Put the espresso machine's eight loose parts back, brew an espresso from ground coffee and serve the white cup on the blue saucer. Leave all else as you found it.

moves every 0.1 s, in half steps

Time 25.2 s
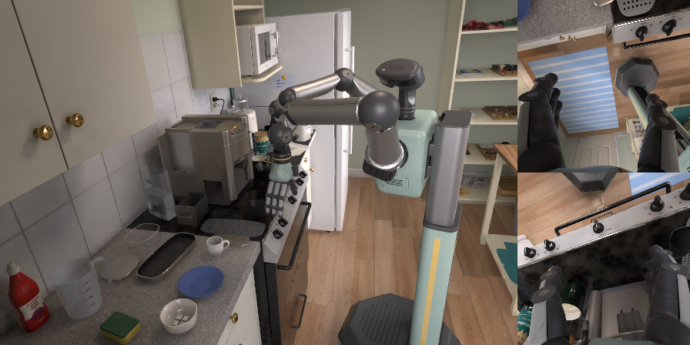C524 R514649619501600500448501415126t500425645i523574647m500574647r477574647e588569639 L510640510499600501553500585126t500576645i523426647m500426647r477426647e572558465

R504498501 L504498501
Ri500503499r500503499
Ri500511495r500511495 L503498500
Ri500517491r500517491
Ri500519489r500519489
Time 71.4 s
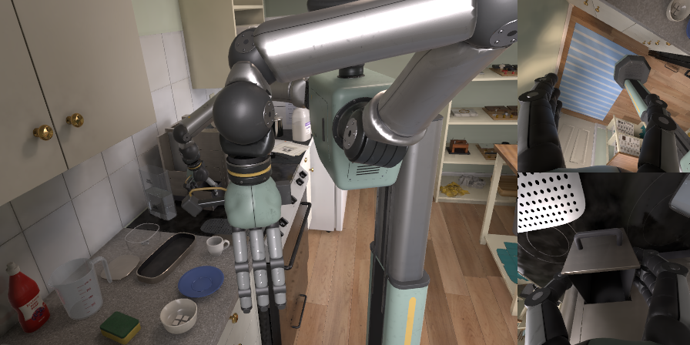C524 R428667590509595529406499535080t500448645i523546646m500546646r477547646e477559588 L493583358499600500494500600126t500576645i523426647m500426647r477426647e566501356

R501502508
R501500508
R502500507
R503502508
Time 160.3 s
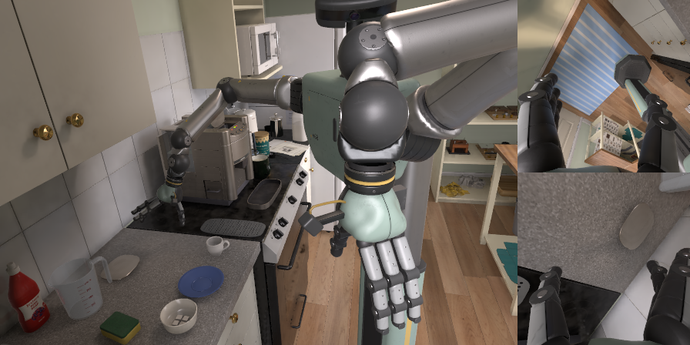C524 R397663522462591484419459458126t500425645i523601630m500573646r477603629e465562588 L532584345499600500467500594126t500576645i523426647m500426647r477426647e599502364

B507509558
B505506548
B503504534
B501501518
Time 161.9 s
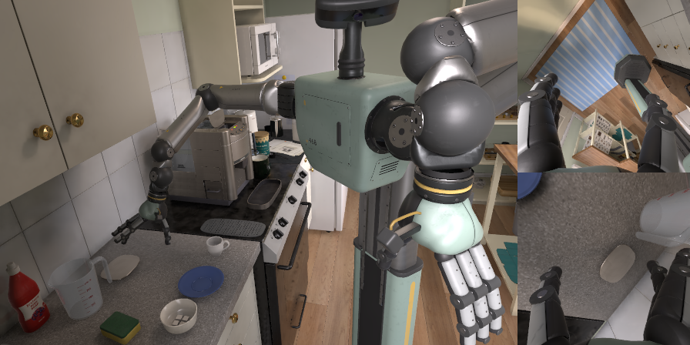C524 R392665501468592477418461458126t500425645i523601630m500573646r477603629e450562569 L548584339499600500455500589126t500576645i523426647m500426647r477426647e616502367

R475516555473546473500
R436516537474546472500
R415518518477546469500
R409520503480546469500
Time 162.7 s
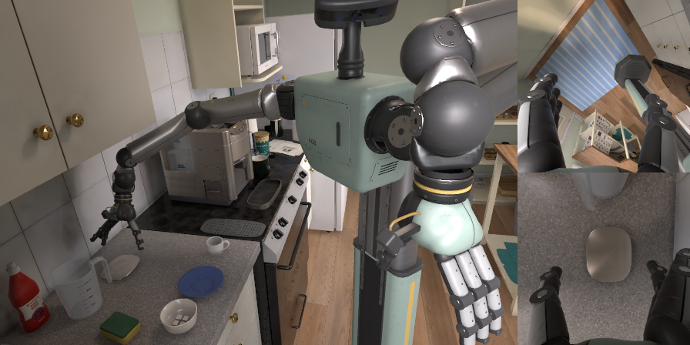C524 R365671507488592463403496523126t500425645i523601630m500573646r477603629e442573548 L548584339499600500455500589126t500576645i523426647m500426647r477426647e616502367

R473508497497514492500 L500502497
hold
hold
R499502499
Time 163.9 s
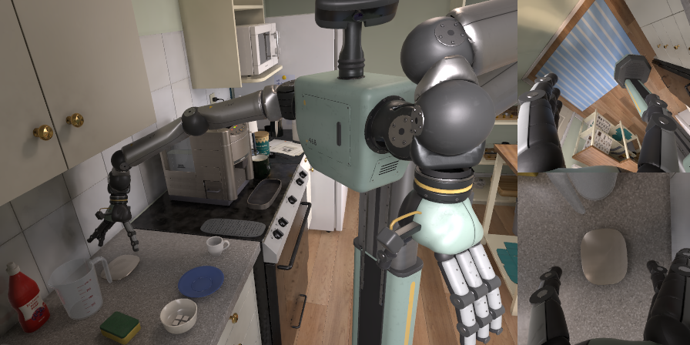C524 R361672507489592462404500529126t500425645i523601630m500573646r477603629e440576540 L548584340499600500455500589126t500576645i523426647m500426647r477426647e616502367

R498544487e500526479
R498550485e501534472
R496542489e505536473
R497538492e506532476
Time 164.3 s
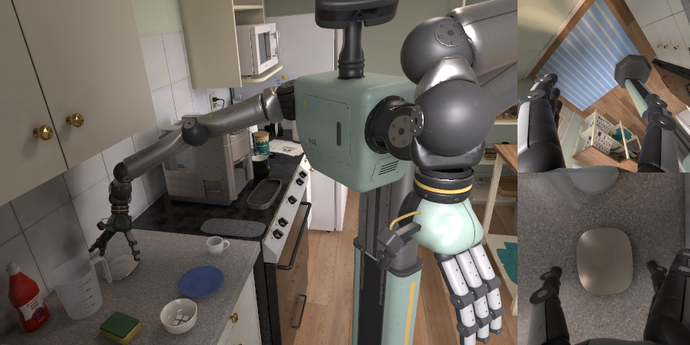C524 R361682505489592462404501529126t500425645i523601630m500573646r477603629e440583532 L548584339499600500455500589126t500576645i523426647m500426647r477426647e616502367

R497532492
R498528493
R497526495
R497522495
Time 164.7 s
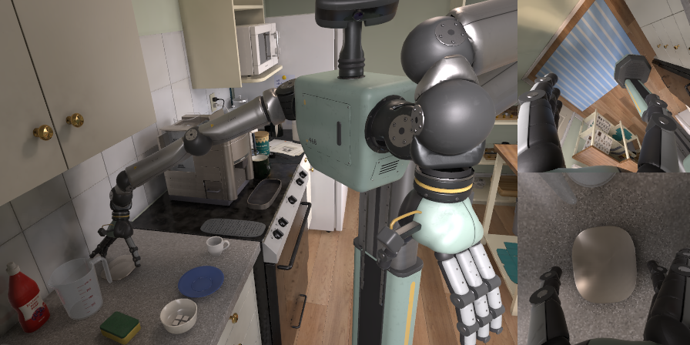C524 R361687504489592462404501529126t500425645i523601630m500573646r477603629e442589526 L548584340499600500455500589126t500576645i523426647m500426647r477426647e616502367

R498520493
R497512495
hold
hold
hold
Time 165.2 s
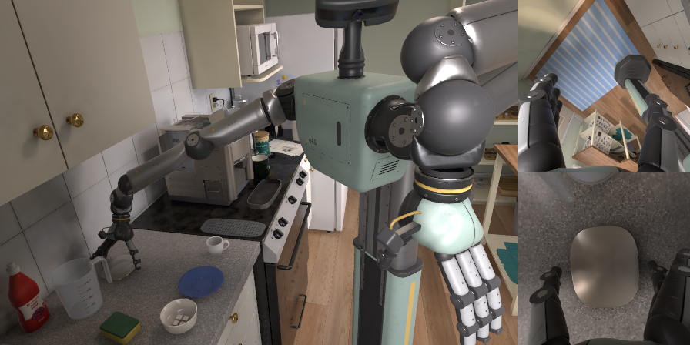C524 R361689503489592463404500529126t500425645i523601630m500573646r477603629e443592523 L548584340499600500455500589126t500576645i523426647m500426647r477426647e616502367

R497504497501498501500
R497506497
R498510496
R497512497
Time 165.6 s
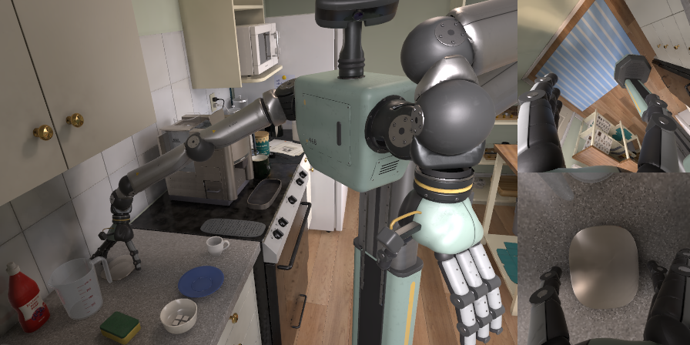C524 R360690503489592463404500528126t500425645i523601630m500573646r477603629e443593522 L548584339499600500455500589126t500576645i523426647m500426647r477426647e616502367

R497514497
R499516499
R499514499
R500502497
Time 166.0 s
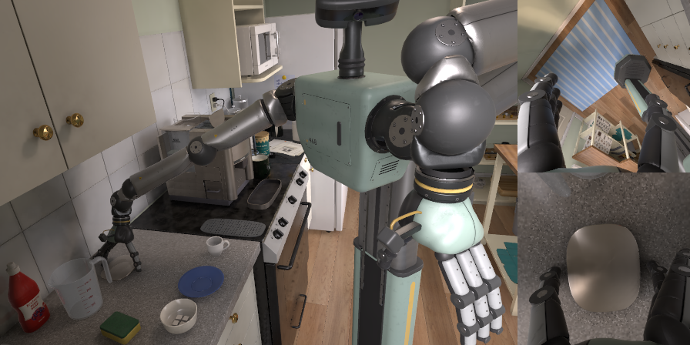C524 R360692504489592463404500528126t500424645i523601630m500573646r477603629e445597522 L548584339499600500455500589126t500576645i523426647m500426647r477426647e616502367

R500502497 L498504496
hold
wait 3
Rt500502500m500499500
Rt500505500m500495500
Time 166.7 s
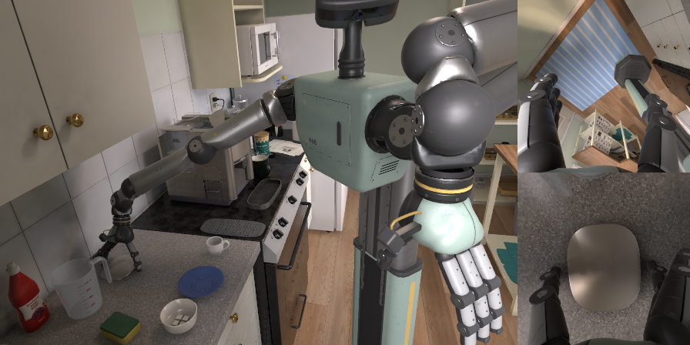C524 R360691503489592463404500528126t500425645i523601630m500573646r477603629e445596522 L548584340499600500455500589126t500576645i523426647m500426647r477426647e616502367

Rt500508500m500492500
Rt500511500m500490500
Rt500512501m500490500
Rt500511501m500495500
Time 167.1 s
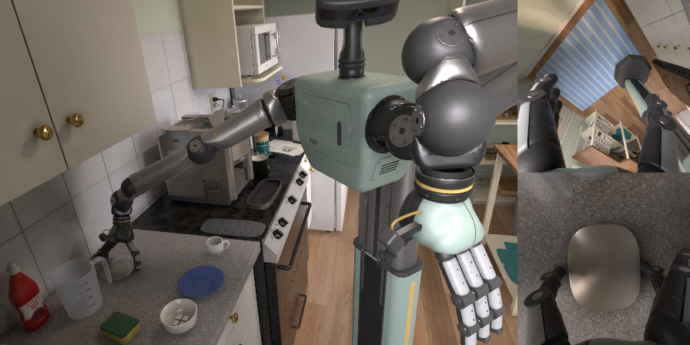C524 R361691503489592463404500528110t500433644i523601630m500561647r477603629e445596522 L548584339499600500455500589126t500576645i523426647m500426647r477426647e616502367

Rm500496500
Rt500499501i500501499m500496501r500499501
Rt500501502i500498502m500490502r500495504
R497508497i500495505r500494505
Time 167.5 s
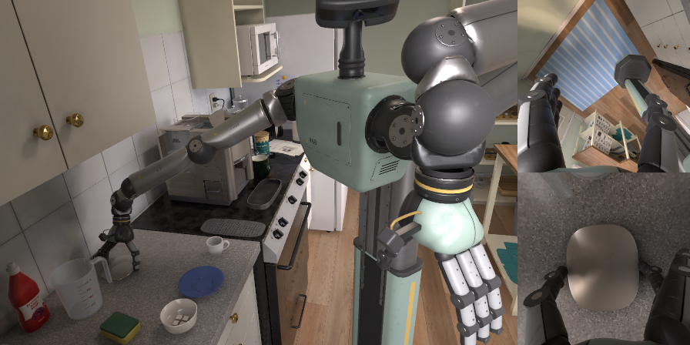C524 R360691503489592463404500528107t500434645i523601631m500559647r477601630e444596522 L548584340499600500455500589126t500576645i523426647m500426647r477426647e616502367

Rt500506501i500493505m500490501r500494505
Rt500507501i500494505m500492500r500494505
Ri500493505r500494505
Rt500506501i500493504r500493505
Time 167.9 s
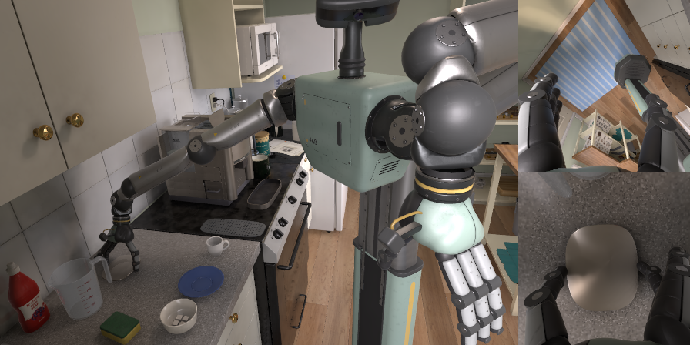C524 R360691503489592463404500528106t500434645i523594636m500558647r477595636e445596522 L548584339499600500455500589126t500576645i523426647m500426647r477426647e616502367

Ri500497502r500496503
Ri500496502m500491501r500499501
R497508497i500495503r500499500
Ri500496502r500500499
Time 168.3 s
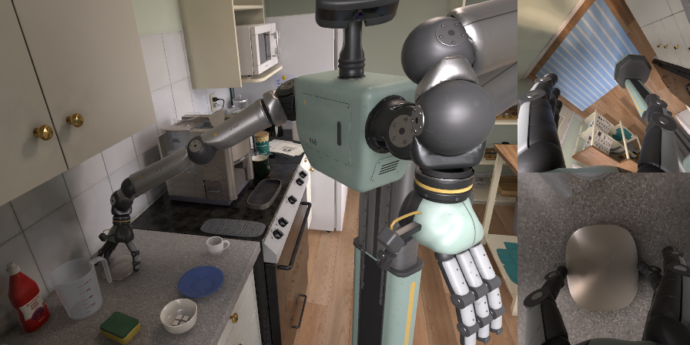C524 R360691503489592463404500528106t500434645i523587641m500558647r477590639e445596522 L548584340499600500455500589126t500576645i523426647m500426647r477426647e616502367

Ri500496502
hold
hold
R499482499501498501500
R501462499501494501500e478444534
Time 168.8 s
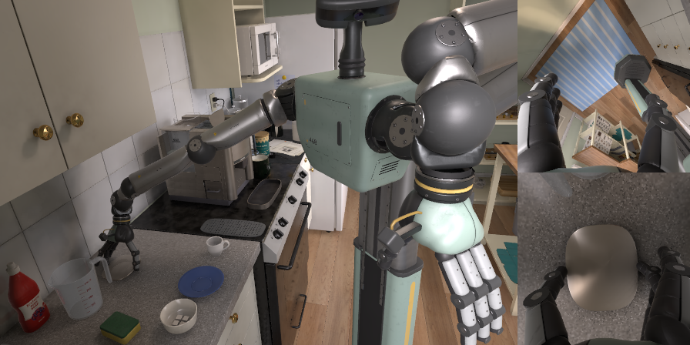C524 R360690504489592463404499528105t500434645i523583643m500557647r477587641e444594522 L548584340499600500455500589126t500576645i523426647m500426647r477426647e616502367

R507458498502482507500e477436562
R516468500504470511500e486444579
R520472499505466512500
R523476499505464512500
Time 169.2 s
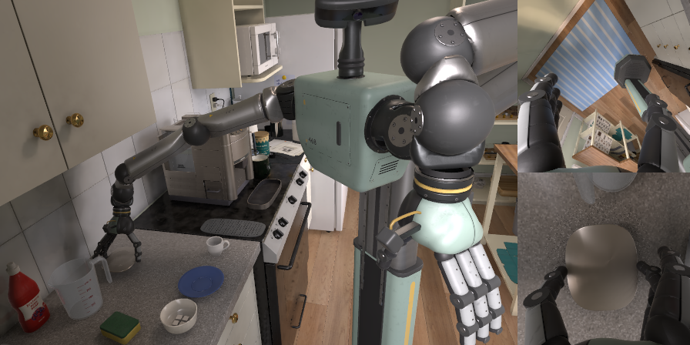C524 R363682504489592463401492509105t500434645i523583643m500557647r477586642e441582536 L548584340499600500455500589126t500576645i523426647m500426647r477426647e616502367

R525480498505464512500
R528486501505464512500
R528488501504464514500
R528488501504466514500
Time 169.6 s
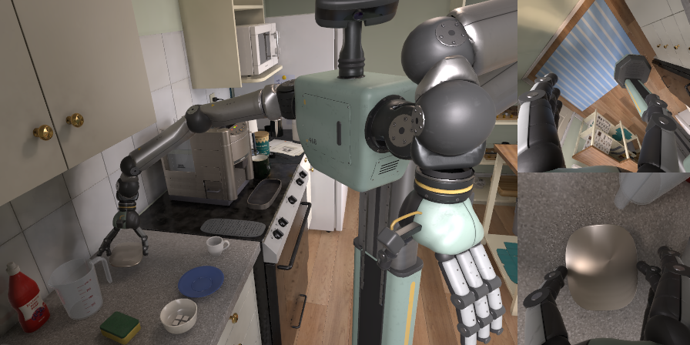C524 R368678505489592463403482485105t500434645i523583643m500557647r477586642e442575548 L548584339499600500455500589126t500576645i523426647m500426647r477426647e616502367

R530490502505466512500
R530490502505464512500
R530492502504464514500
R531492501504464514500
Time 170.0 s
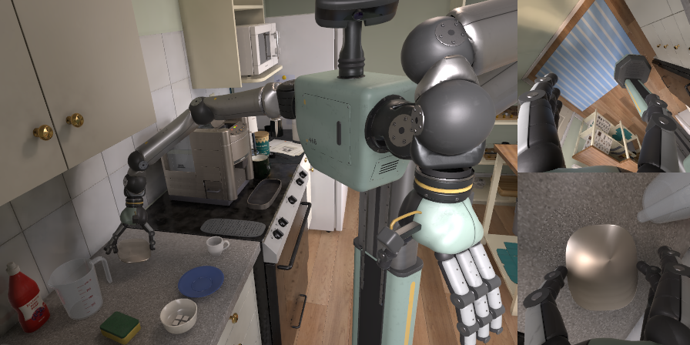C524 R375675506489592463413473459105t500434645i523583643m500557647r477586642e444571557 L548584340499600500455500589126t500576645i523426647m500426647r477426647e616502367

R531492501505466512500
R530492502505466512500
R530494502505464512500
R531494501505464512500e516482533
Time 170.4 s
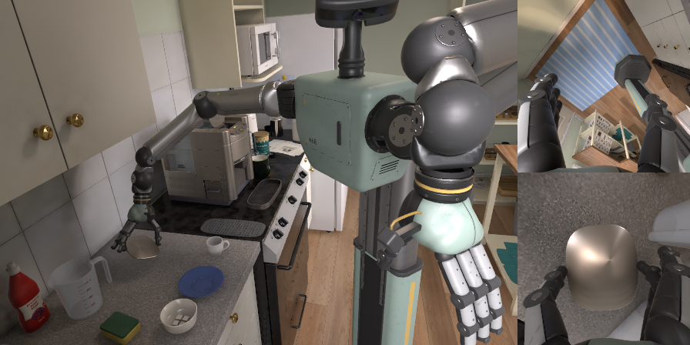C524 R383673507489592463432466435105t500434645i523583643m500557647r477586642e447567564 L548584340499600500455500589126t500576645i523426647m500426647r477426647e616502367

R533496502504464514500e515480534
R531494501504466514500
R531494501505466512500
R531494501505464512500
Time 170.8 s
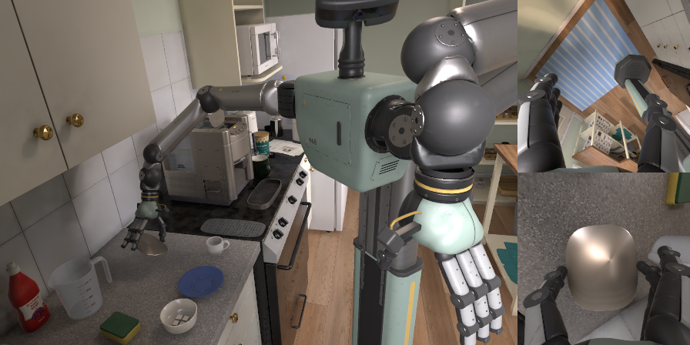C524 R390671508489592463456462419105t500434645i523583643m500557647r477586642e450564569 L548584340499600500455500589126t500576645i523426647m500426647r477426647e616502367

R531496501505464512500
R533496499504464514500e525504538
R530494500504466514500e524502537
R530494500505466512500
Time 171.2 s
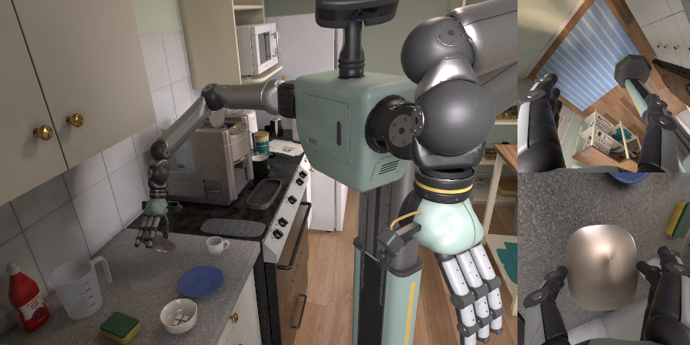C524 R397670509489592463484461409105t500434645i523583643m500557647r477586642e454563575 L548584339499600500455500589126t500576645i523426647m500426647r477426647e616502367

R531492495505466512500
R531492495504466514500
R529492494504464514500
R531492492507464514500
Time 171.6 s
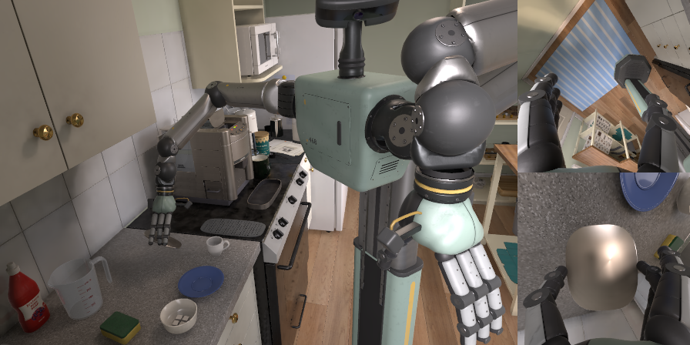C524 R403668509489592462509463407105t500434645i523583643m500557647r477586642e457562579 L548584339499600500455500589126t500576645i523426647m500426647r477426647e616502367

R529492491507466514500
R529490488504466514500
R528490487504464514500
R527488484505464512500
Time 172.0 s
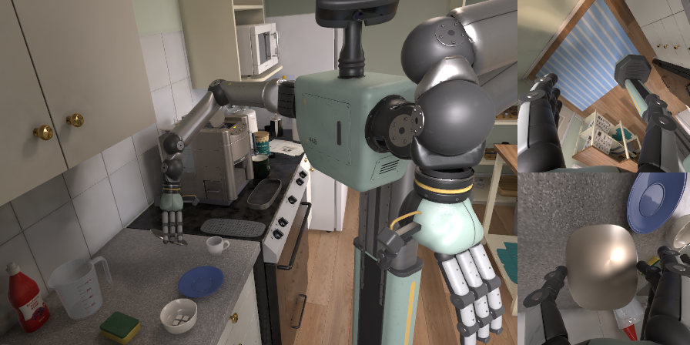C524 R411665507489592463540470414105t500434645i523583643m500557647r477586642e459561582 L548584340499600500455500589126t500576645i523426647m500426647r477426647e616502367

R524488481505464512500
R523488477504464514500
R520488475504466514500
R520486475505466515500
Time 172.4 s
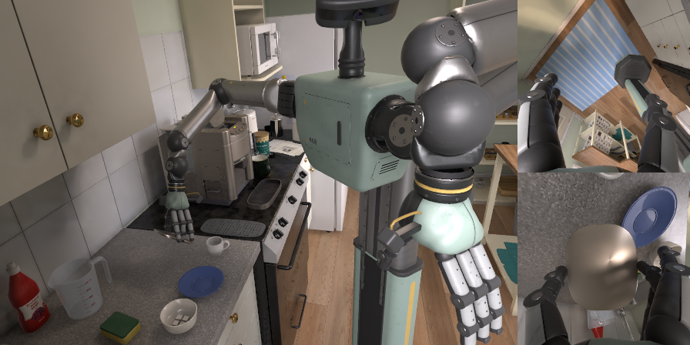C524 R416662503489592463565478427105t500434645i523583643m500557647r477586642e460560583 L548584339499600500455500589126t500576645i523426647m500426647r477426647e616502367

R515486474505466512500
R514488472505466512500
R511488470504464514500
R509488468505464515500
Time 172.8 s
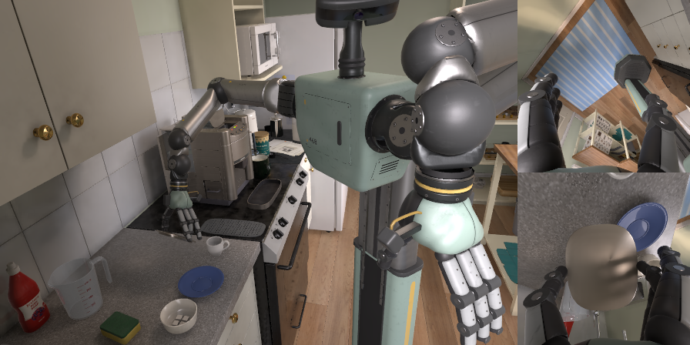C524 R419658497489592463584488447105t500434645i523583643m500557647r477586642e459559581 L548584339499600500455500589126t500576645i523426647m500426647r477426647e616502367

R507486468505464515500
R505486467505466512500
R505486467505466512500
R504486469504466514500
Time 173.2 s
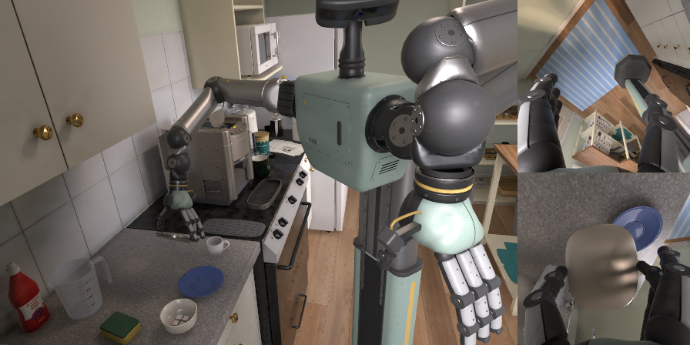C524 R421655491489592463596499471105t500434645i523583643m500557647r477586642e456558577 L548584340499600500455500589126t500576645i523426647m500426647r477426647e616502367

R502484470504464514500
R502482470504464514500
R501480472504466514500
R501478474505466515500
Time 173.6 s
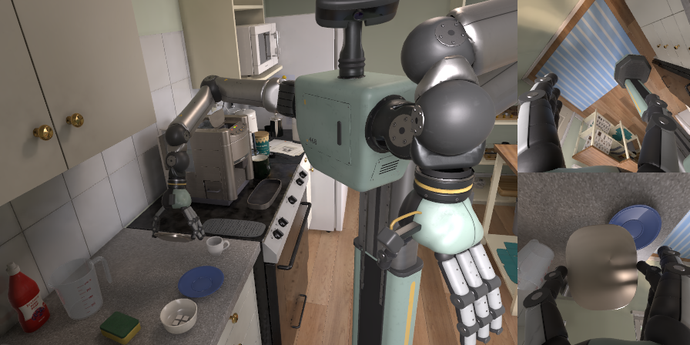C524 R422650485489592462599510497105t500434645i523583643m500557647r477586642e454556574 L548584340499600500455500589126t500576645i523426647m500426647r477426647e616502367

R503476476507466514500
R504474477505464512500e503482500
R503472479504464514500
R503472481504466514500
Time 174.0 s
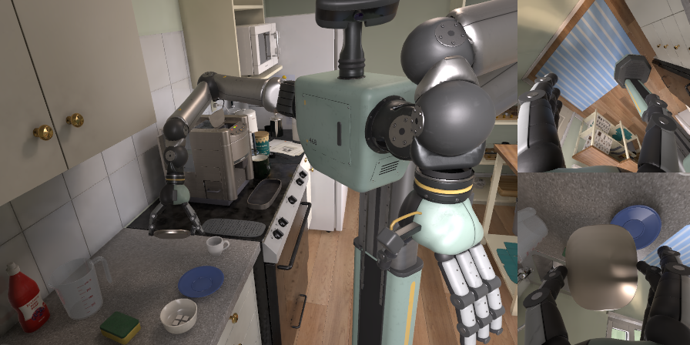C524 R423644481489592463595521524105t500434645i523583643m500557647r477586642e452552572 L548584339499600500455500589126t500576645i523426647m500426647r477426647e616502367

R503472484505466515500
R503472484505464515500
R503472487505464512500
R502470489505466512500
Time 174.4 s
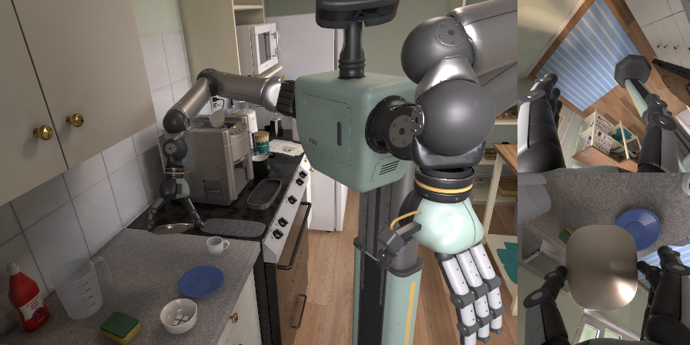C524 R424638479489592463582529549105t500434645i523583643m500557647r477586642e452549571 L548584340499600500455500589126t500576645i523426647m500426647r477426647e616502367

R502470489504466514500
R502472489504468514500
R501484493503480508500
R501496496
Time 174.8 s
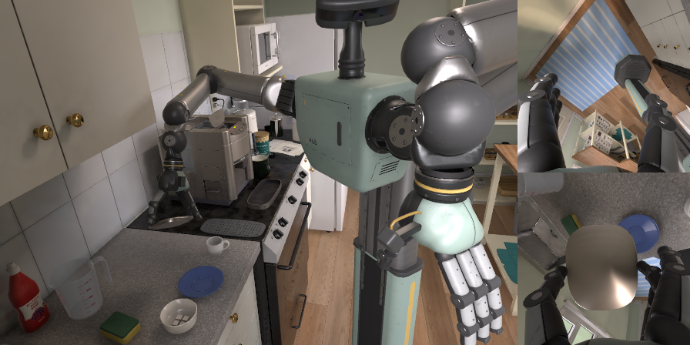C524 R424632477489592463567535566105t500434645i523583643m500557647r477586642e452547570 L548584340499600500455500589126t500576645i523426647m500426647r477426647e616502367

Re511496515
hold
hold
R500488494503484505500
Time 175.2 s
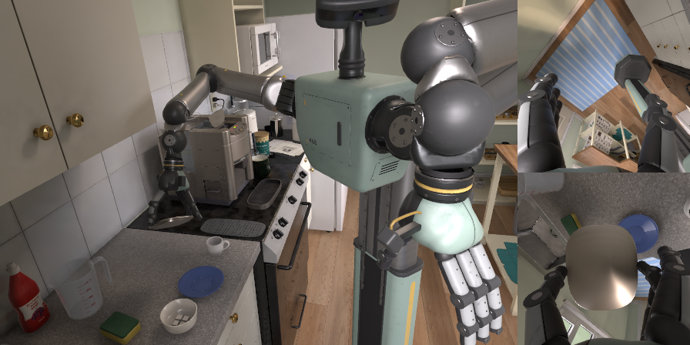C524 R424632477489592463567535566105t500434645i523583643m500557647r477586642e452546570 L548584340499600500455500589126t500576645i523426647m500426647r477426647e616502367

R501474493505470512500
R504468493504464514500
R504470493504464514500
R504470493505466515500
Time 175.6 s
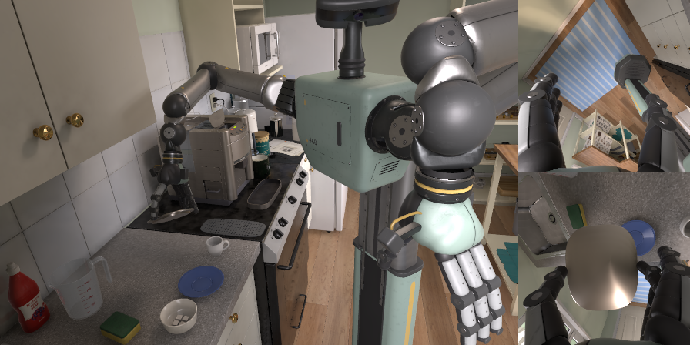C524 R425625477489592463544538581105t500434645i523583643m500557647r477586642e453543570 L548584339499600500455500589126t500576645i523426647m500426647r477426647e616502367

R504470493505466515500
R502468494505464512500
R502468494505464512500
R502468494504466514500e517486520
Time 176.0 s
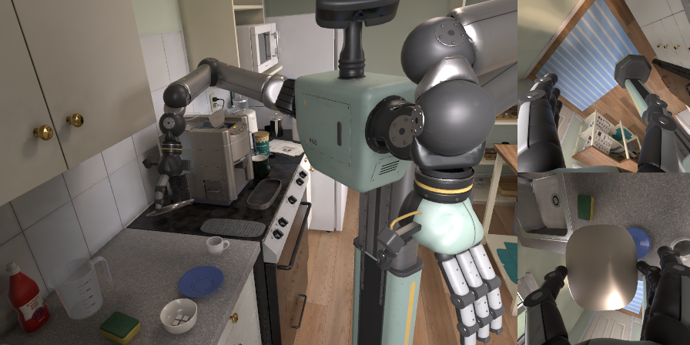C524 R426619476489592463520539590105t500434645i523583643m500557647r477586642e454540570 L548584340499600500455500589126t500576645i523426647m500426647r477426647e616502367

R505470497504466514500e518486519
R503470497505466515500
R503470497507464514500
R503468497505464512500
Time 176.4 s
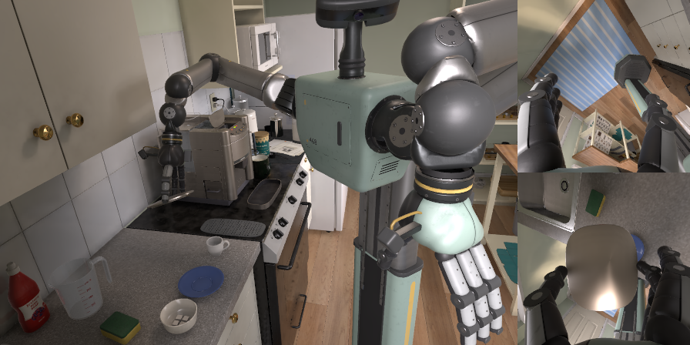C524 R427610476489592463488536593105t500434645i523583643m500557647r477586642e455536571 L548584340499600500455500589126t500576645i523426647m500426647r477426647e616502367

R503470497504466514500
R503470497504466514500
R504468498504466514500
R504470498505466515500
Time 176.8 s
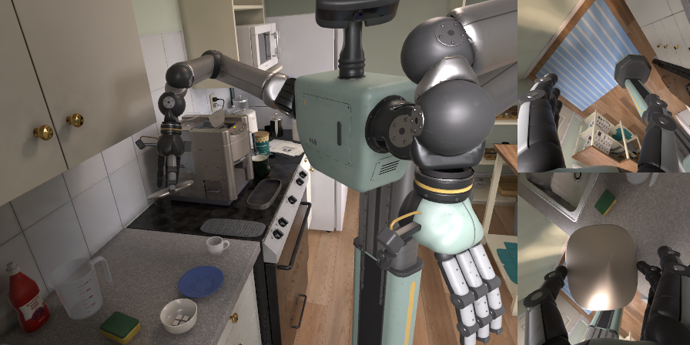C524 R428603477489592462461531587105t500434645i523583643m500557647r477586642e457534572 L548584340499600500455500589126t500576645i523426647m500426647r477426647e616502367

R504468498507464514500
R504470498505464512500e518488519
R501470499504466514500
R501470499505466515500
